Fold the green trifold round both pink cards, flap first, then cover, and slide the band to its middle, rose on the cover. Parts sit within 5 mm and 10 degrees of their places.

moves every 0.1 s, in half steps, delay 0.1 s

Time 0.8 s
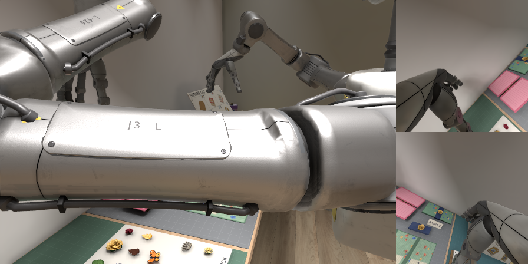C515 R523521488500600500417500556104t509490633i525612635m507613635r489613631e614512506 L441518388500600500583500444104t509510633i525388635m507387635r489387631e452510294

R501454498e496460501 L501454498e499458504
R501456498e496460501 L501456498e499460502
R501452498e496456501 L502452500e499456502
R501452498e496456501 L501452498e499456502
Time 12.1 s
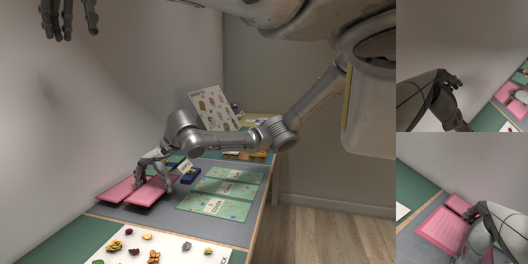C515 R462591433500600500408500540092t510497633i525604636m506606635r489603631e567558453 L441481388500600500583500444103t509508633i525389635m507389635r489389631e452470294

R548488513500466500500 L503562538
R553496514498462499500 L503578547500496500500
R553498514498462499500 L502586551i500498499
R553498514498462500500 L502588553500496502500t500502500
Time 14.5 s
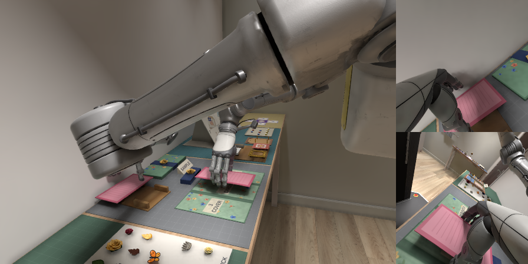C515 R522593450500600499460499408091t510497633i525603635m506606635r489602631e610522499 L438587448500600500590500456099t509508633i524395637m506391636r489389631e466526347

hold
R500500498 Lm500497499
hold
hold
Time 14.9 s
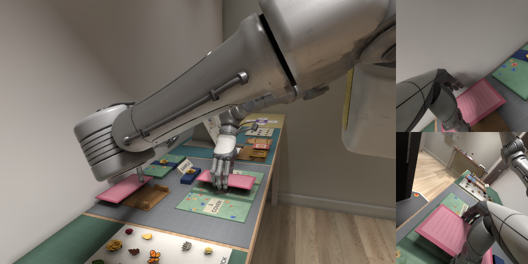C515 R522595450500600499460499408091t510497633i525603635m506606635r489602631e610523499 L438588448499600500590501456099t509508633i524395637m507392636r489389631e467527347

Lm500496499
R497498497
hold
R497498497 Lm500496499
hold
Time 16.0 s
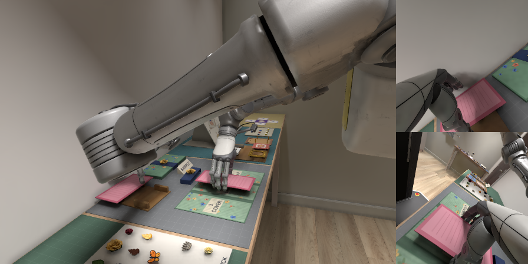C515 R522596450500600500461500408091t510497633i525603635m506606635r489602631e609524498 L438589449496600502591504458100t509508633i524395637m507390635r489389631e468529348

R500512498i500501500r500500501e487502499 L500506498503496505500
Rt500499500i500503500m500501500r500503500 L497506497m499497499
Rt499497500i500504500m500502500r500505500 L497506497
R501500498i500504500m500502500r500505500 L497504497500500502500m499498499
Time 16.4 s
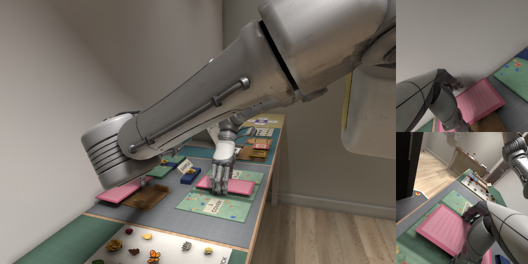C515 R521600450500600500462500408092t510497633i525605635m506606635r489604631e608524498 L438591449491599504591510461100t509508633i524395637m507389635r489389631e469531348

R501494498m500502500r500504500 L497504497m499498500
R501482498t500499500 L495504497
R505468505 L495504497502498500500m500498500
R514460517498500500500 L495504497
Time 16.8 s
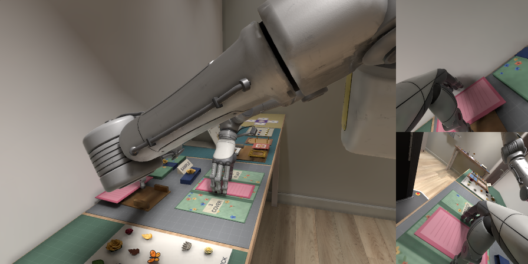C515 R522598450500600500461500408099t509494633i525609635m506609635r489609631e609524498 L438592449489599504591511461100t509508633i524395637m506390635r489389631e470532348

R528462539494500501500 L497504497500500500500
R542474564492500502500 L497502497500500500500
R552486580491502504500
R555490586491502504500 L497498497500500500500m501497500
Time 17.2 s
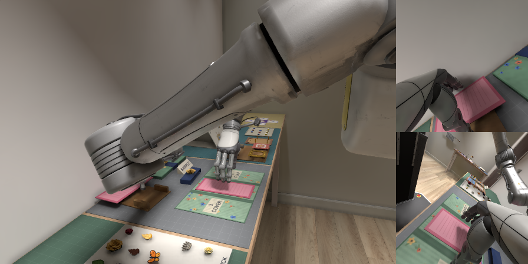C515 R526591456499600497462497408099t509493633i525609635m506609635r489609631e616517501 L438594449489599505591512461100t509508633i524395637m506390635r489389631e470533348

R554490580490500502500
R547490571490500502500
R538492557492500502500
R527496537496500501500
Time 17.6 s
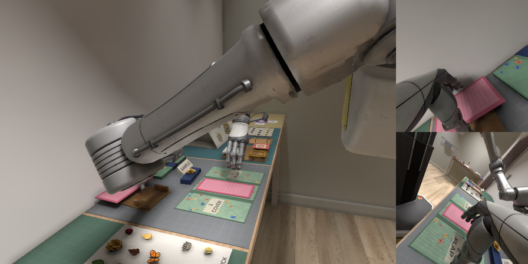C515 R538589475495599489461488409099t509493633i525609635m506609635r489609631e628511502 L438594449488599505591513461100t509508633i524395637m506390636r489389631e470533347

R515496519
R505498505
hold
hold
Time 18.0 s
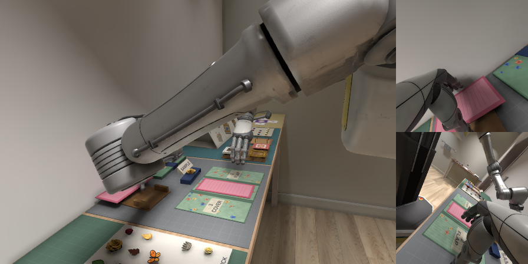C515 R542589481494599487461486409099t509493633i525609635m506609635r489609631e631509502 L438594449488599505591513461100t509508633i524395637m506390636r489389631e470533347

R500498498
L497498497t500502500i501493498m501495499r500498500
L499498496m501494499
L501500496r500498500
L501500496i500497499m500495499
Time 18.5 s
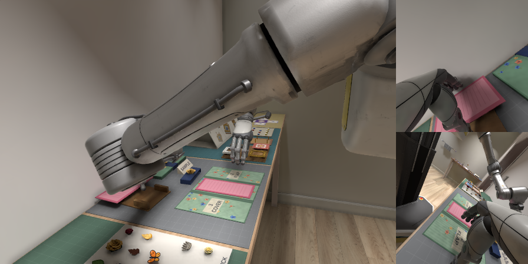C515 R542589481495599487461486409099t509493633i525609635m506609635r489609631e631510502 L438594449488599505591513461104t509510633i525391636m507388635r489388631e470533347

hold
hold
hold
L499502496
L499508496
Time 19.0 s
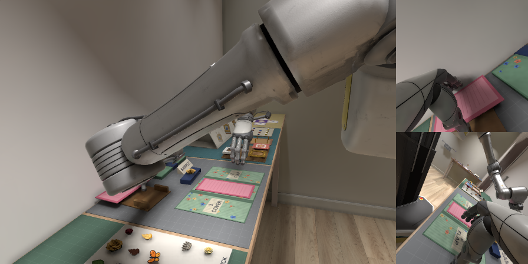C515 R542589481495599487461486409099t509493633i525609635m506609635r489609631e631510502 L438594449488599505591513461104t509510633i525389635m507386635r489387631e471534347

L501510496m500498500
L503508495m500499500
L508504492
L512502491m500501500
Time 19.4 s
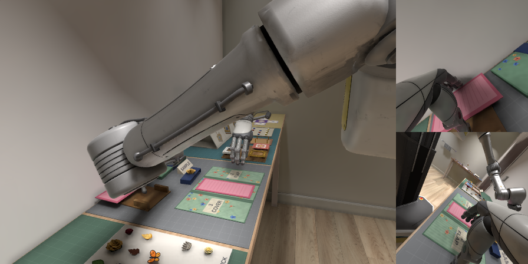C515 R542589481495599487461486409099t509493633i525609635m506609635r489609631e631510502 L439597448488599505591512461104t509510633i525389635m507385635r489387631e471535347

L512498491m500502500
L511498493m500502500
hold
hold
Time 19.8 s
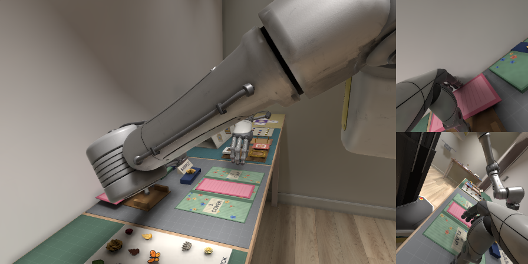C515 R542589481495599487461486409099t509493633i525609635m506609635r489609631e631509502 L441597447489599505591512461104t509510633i525389635m507386635r489387631e471536346

hold
hold
L501496496
L503496493e497494503
hold
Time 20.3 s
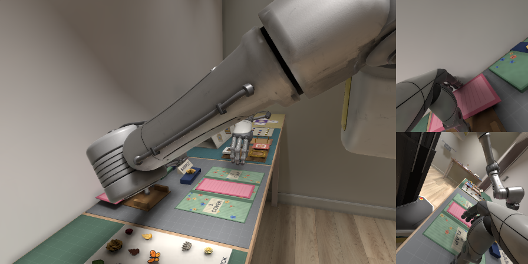C515 R542589481495599487461486409099t509493633i525609635m506609635r489609631e631510502 L441597447489599505591512461104t509510633i525389635m507387635r489387631e471536346

hold
hold
L500496498500502498500t501497500i500502500m500504500r500504500
L497496497499504496500t500497501i500499500m500501501
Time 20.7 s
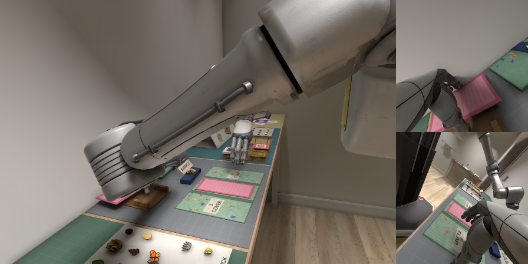C515 R542589481495599487461486409099t509493633i525609635m506609635r489609631e631509502 L441597447489599505591512461104t509510633i525389635m507387635r489387631e471535345

L493496496498506492500t500497501m500501501
L493498496496508491500t500499500i500498499m500502500
L493498496496510491500t500499500i500497499m500500499
L492498494496508491500m500499500
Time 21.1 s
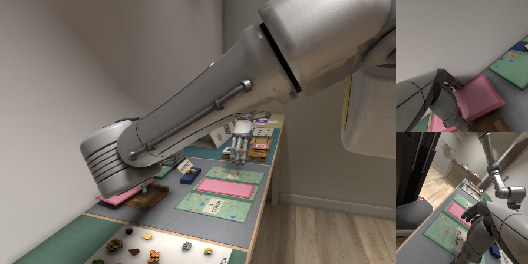C515 R542589481495599487461486409099t509493633i525609635m506609635r489609631e631509502 L440597446494600503590507457100t509506634i525391636m507389636r489391631e469533345

L492498494496506493500t500499500i500496499m500499500
L495498495499506494500
L497498497499504496500m500501500
hold
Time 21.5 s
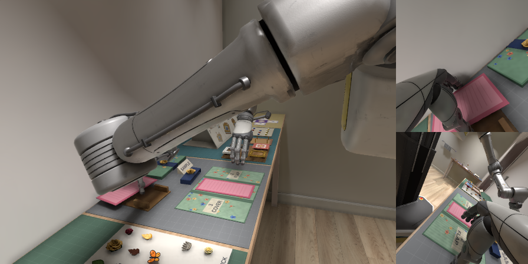C515 R542589481495599487461486409099t509493633i525609635m506609635r489609631e631509502 L439597446499600501588501452100t509505634i524389635m507389635r489391631e468531344

hold
Lm500501500r500502500
Lt501496500i500503500m500505500r500505500
Li500507500r500505500
Li500504500m500505500r500504500
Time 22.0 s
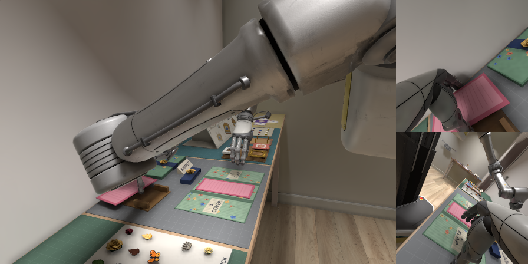C515 R542589481495599487461486409099t509493633i525609635m506609635r489609631e631509502 L439597446500600500587500451094t510502634i524392636m507392635r489394631e468531344

Lt500501500i500504500m500505500r500501500
Lt500499500i500499500m500499500
L501494498m500498500r500501500
L503484497i500499500m500499500
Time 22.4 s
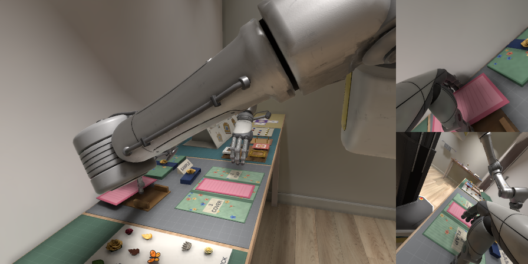C515 R542589481495599487461486409099t509493633i525609635m506609635r489609631e631509502 L439597446500600500587500451092t510502634i524395636m507395635r489395631e468531344

L505472497
L519464495500508500500
L536462496500516500500
L555474497500526500500e487486487
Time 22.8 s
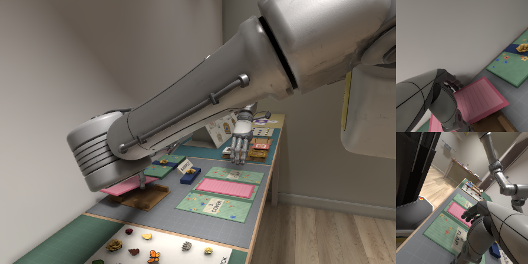C515 R542589481495599487461486409099t509493633i525609635m506609635r489609631e631509502 L442591446500600500585500448091t510502634i524395636m507394635r489395631e466529343

L567488499500534500500e489490486
L574496499500538500500
L574498501500540498500
L574498501500538498500
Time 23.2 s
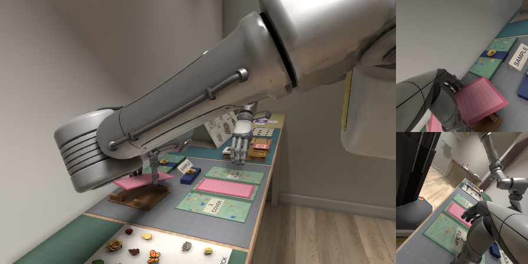C515 R542589481495599487461486409099t509493633i525609635m506609635r489609631e631510502 L456589446499600500570501429091t510502634i524395636m507394635r489395631e464528339

L574496501500538500500
L576496501500538500500e496490501
L576498501500538498500
L574496501500538498500
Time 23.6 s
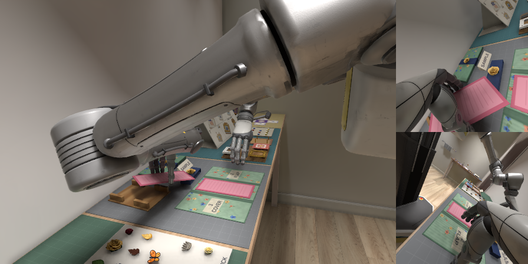C515 R542589481495599487461486409099t509493633i525609635m506609635r489609631e631510502 L472588447499600500547501412091t510502634i524395636m507394635r489395631e463527338

L574496501500538498500
L574496501501538498500
L576498501501538498500
L574496501500538500500e497478523
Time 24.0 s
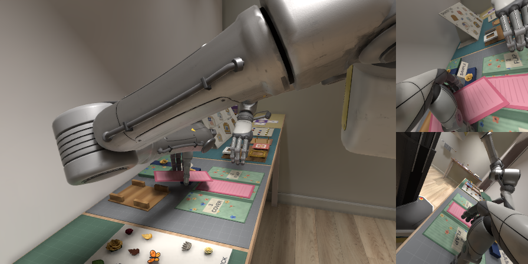C515 R542589481495599487461486409099t509493633i525609635m506609635r489609631e631510502 L488588448500600500521500402091t510502634i524395636m507394635r489395631e463525339

L574496501500538500500e498476527
L574496501500538498500
L574496501500538498500
L574496501500538500500
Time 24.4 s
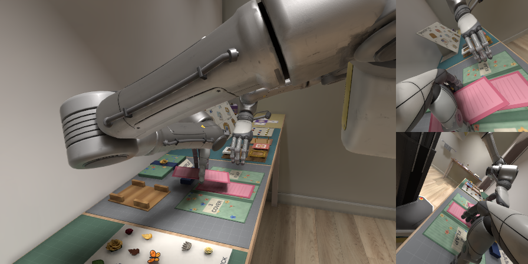C515 R542589481495599487461486409099t509493633i525609635m506609635r489609631e631509502 L504588449500600500492500400091t510502634i524395636m507394635r489395631e463522344

L572498502500538500500
L568510501500536498500
L557522499500530498500
L538530497500518500500
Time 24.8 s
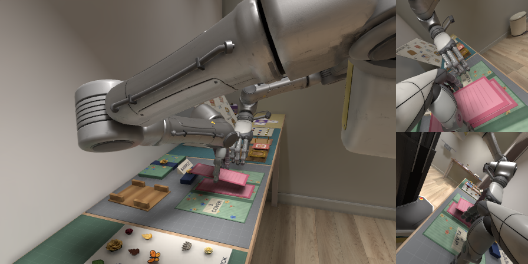C515 R542589481495599487461486409099t509493633i525609635m506609635r489609631e631509502 L519589449500600500466500406091t510502634i524395636m507394635r489395631e464518352

L514528499
L503516497501502498500
hold
L499498496500500500500
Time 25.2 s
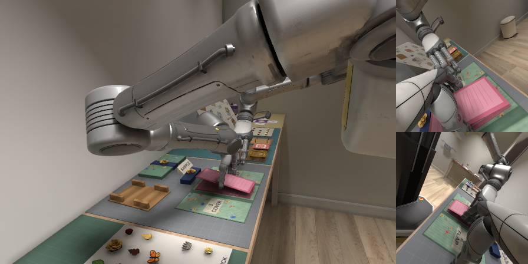C515 R542589481495599487461486409099t509493633i525609635m506609635r489609631e631509502 L522594450500600500460500408091t510502634i524395636m507394635r489395631e467521354

hold
hold
hold
Ri499500500m500493500r500498500
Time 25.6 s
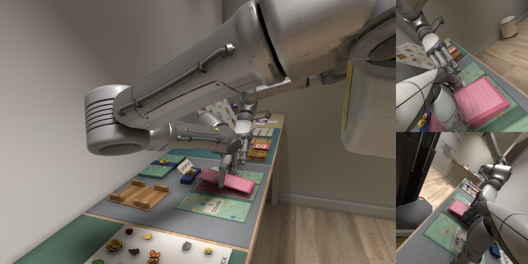C515 R542589481495599487461486409099t509493633i525609635m506609635r489609631e631509502 L522594449500600500460500408091t510502634i524395636m507394635r489395631e467521354

Rt500499500i496502500m499474493r499480499
Rt500497500i494503500m499449473r499448483
Ri493502499m500450452r500441456
Rt500498500m501471460r502462444
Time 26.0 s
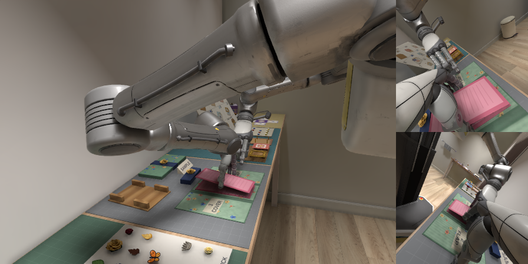C515 R542589481495599487461486409081t509491633i520612635m505565616r487567621e631509502 L522594449500600500460500408091t510502634i524395636m507394635r489395631e466520354

Rm501492479
Rm501498492
Rm500499495r500500496
Rt501503501i500501500 L501500498
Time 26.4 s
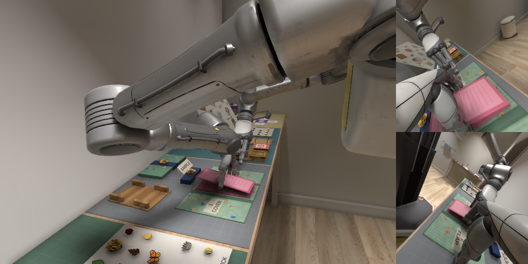C515 R542589481495599487461486409071t509490633i516608635m507547583r489543572e631509502 L522594449500600500460500408091t510502634i524395636m507394635r489395631e467520354

Rt501507501i500497500m500500498 L501510498500498500500
R501500498t502510501i500494500 L501520498
R501502498t502510500i500491500 L501522498
R501502498t502509500i500491500 L501518498
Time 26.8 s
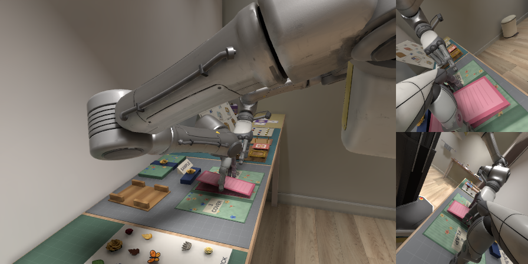C515 R542589481495599487461486409059t510499634i516603636m507547580r489543571e631510502 L522597450500600500461500408091t510502634i524395636m507394635r489395631e467522354

R500502498t502509497i500490496 L501512498t500500501m500499500r500500501
R500504498t502509494i500490493 Lt499503500i500498500m500498500r500497500
R501504496t503510491i500491490 Lt499504500i500497500m500497500r500496500
R501504496t502509491i500491492 L501494498
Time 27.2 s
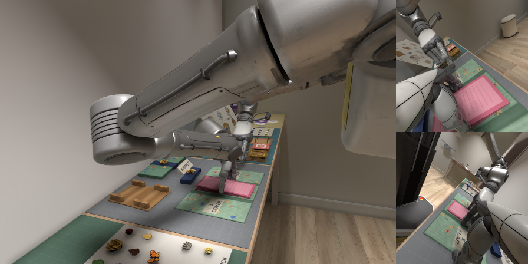C515 R542590481495599487461486409039t513512630i516588630m507547580r489543571e630510501 L522600450500600500461500408095t510504634i524393636m507393635r489394631e468525354

R501504498t502509494i500496495 L501484498r500498500
R500504498t500502497i500496498 L499472494
R500504498i500497499 L491462478
R500504498t500499500i500497500 L480460457502500500500e467468465
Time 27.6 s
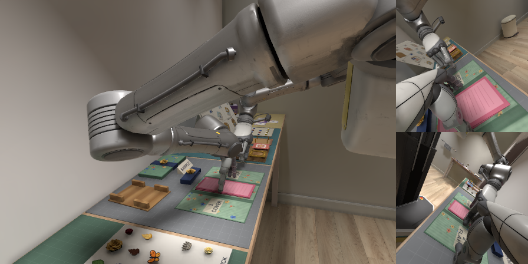C515 R542592481495599487461486409028t515520622i517581623m507547580r489543571e630511501 L522596449500600500461500408099t509506634i524392636m507391635r489391631e467523353

R501504498t500502500e492500502 L466470432
R501504496t501504500 L457480412502500500500
R501502498t499500500i500499500m500500499 L455488406
R501504498t500500501i500500501m500501500 L460492415501502498500
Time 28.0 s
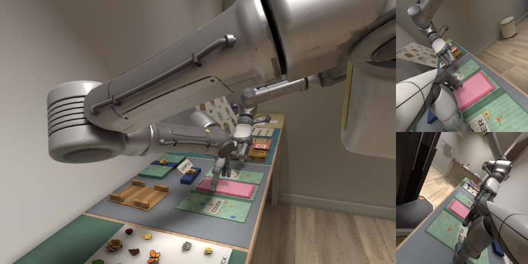C515 R542593481495599487461486409025t515522622i517579623m507547580r489543571e630511501 L514590434500600502461502408099t509506634i524392636m507391635r489391631e460518340

Rt500501500i500499500m500501500 L471494439
R500504498m500500499r500500499 L483496461
Ri500500499m500499500r500500501 L493498481
R501502498i500501500r500500501 L496500493
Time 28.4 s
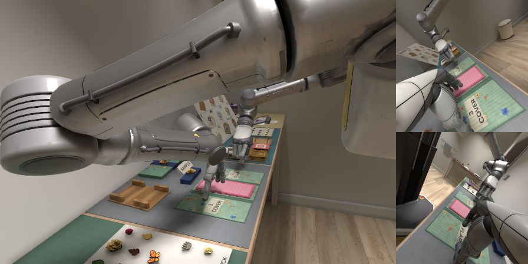C515 R542594481495599487461486409024t515522622i517578623m507547579r489543571e629512501 L509589423501600503461503408099t509506634i524392636m507391635r489391631e455515326

Rm500500501
hold
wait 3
Lt500501500i499499500m499507500r500502500
L501498498t500502500i497498500m498530493r499520499
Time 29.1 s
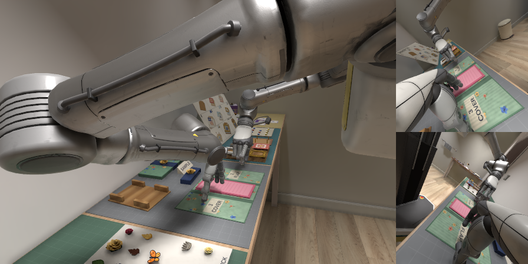C515 R542594481495599487461486409024t515522622i517579624m507547580r489543572e629512501 L509589423501600502461502408099t509506634i524392636m507391635r489391631e455515325

Lt500503499i494497499m499554470r499552483
Li494498499m501548454r500559456
Li496499499m501525460r501538444
Lt500501500i498499500m501507479r502512462
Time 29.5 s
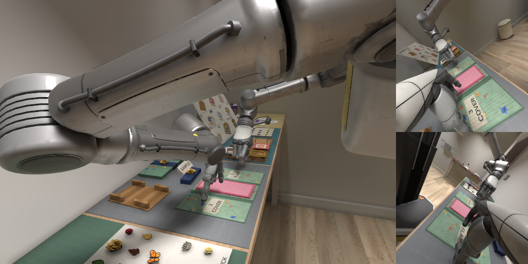C515 R542594481495599487461486409024t515522622i517579624m507547580r489543572e629512501 L509589423501600502461502408076t509509633i519388635m505446605r488445610e455515325

Lm501502492
Lm500501495r501500496
Lt501496501i500501501
R500508498 L501500498t501493501i499504501m500500498
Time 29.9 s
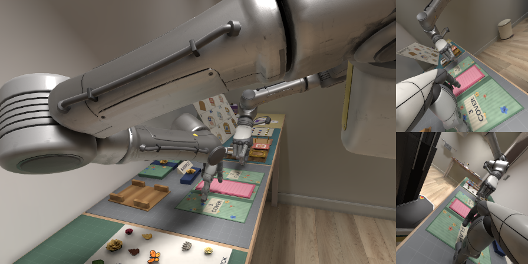C515 R542594481495599487461486409024t515522622i517579624m507547580r489543572e629512501 L509589423501600502461502408073t509510633i517389635m507453582r490457572e455515325

R501516498 L501504498t501491501i499507501
R501524496 L500506498t502490500i500509501
R501524496 L500508498t501491500i500510500
R501520498 L501508496t502491497i500510498
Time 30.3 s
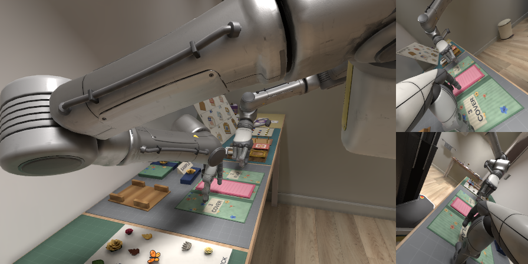C515 R542598481495599487461486409024t515522622i517579624m507547580r489543572e629514501 L509590423501600502461502408058t510499634i516397636m507453580r490457571e455515325

R501514498 L501508496t502491494i500509495
R501510498 L500508498t502491491i500509492
R500510498 L500510498t502491491i500509491
R500508498 L501510498t502491494i500509493
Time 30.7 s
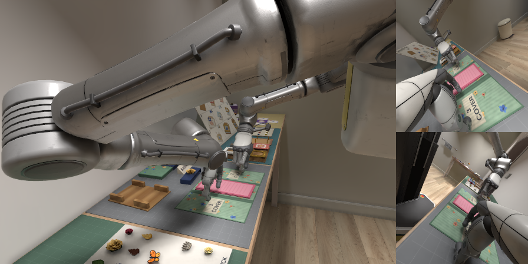C515 R542602481495599487461486409024t515522622i517579624m507547580r489543572e628517500 L509592423501600502461502408038t513486628i516411631m507453580r490457571e456517325

R501506498 L501510498t501498497i500504496
R501504496 L500510498t500500499i500503499
L500510498i500502500
Rt500500501 L501508498t500499500
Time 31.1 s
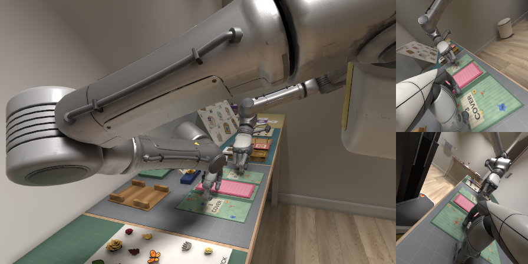C515 R542603481495599488461487409024t515523621i517579624m507547580r489543572e628518500 L509594423501600502461502408029t515481622i517419624m507453580r490457571e457519325

L501508498t500497500
L501508498t500499500i500502499
Rt500500502 L500508498t500497500i501505499m500500497r500499498
L500510498t500499500i500501500m500499500r499500500
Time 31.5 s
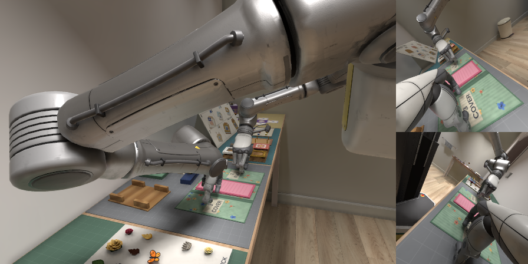C515 R542603481495599488461487409024t515523621i517579624m507547580r489543572e628518500 L509597423501600502461502408026t515479622i517421623m507453580r490457571e457520325

L501510498t500499500i500500501m500500501
L501510498t500499500i499497500r500500501
L500508498i500498500
L500510498
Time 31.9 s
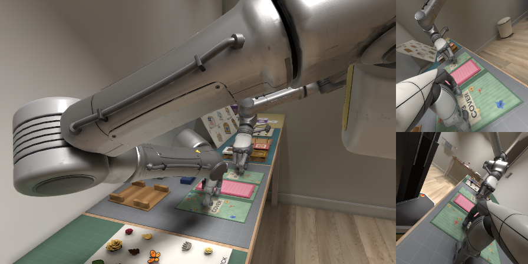C515 R542603481495599488461487409024t515523622i517579624m507547580r489543572e628517500 L509599423501600502461502408024t515478622i517423624m507453580r489457571e458522325

L500510498500500502500
L500510498
Rt500499502 L500510498
L501512498
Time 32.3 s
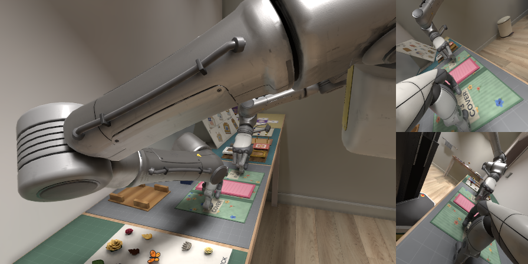C515 R542603481495599488461487409024t515523622i517579624m507547580r489543572e628517500 L509601423500600502461502408024t515477622i517421623m507453580r489457571e459524325

R501504496 L501512498
L500510498
L500510498
hold
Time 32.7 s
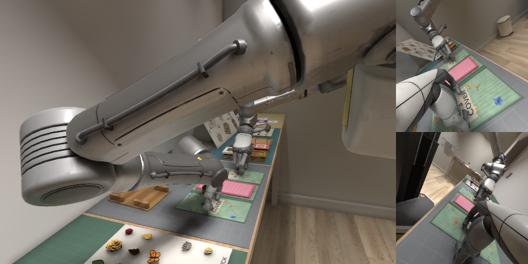C515 R542602481495599488461487409024t515523622i517579624m507547580r489543572e628517500 L509603423500600502461502408024t515477622i517421623m507453580r489457571e459525325

hold
R501504496t500504500i500497500 L499510496
R501502494t501507500i501493500 Lt500499502
R500502492t502511500i501490500 Li499500501
Rt502511500i501489500
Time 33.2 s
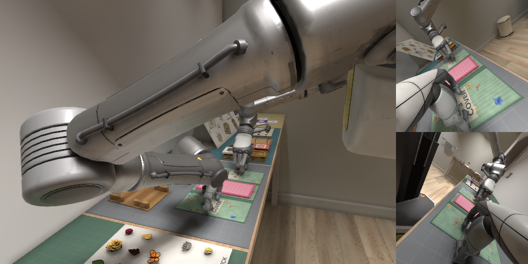C515 R542603481495599488461487409017t516527622i517574624m507547580r489543572e627518500 L509603423500600502460502408024t515478621i517421623m507453580r489457571e459525325

R499502494t500502499i500500499r500500499
R498502492t500503498i500501498m500500497r500500497 Lt500499502
Rt500503499r500500497
Rm500500496r500500497 Li499499501
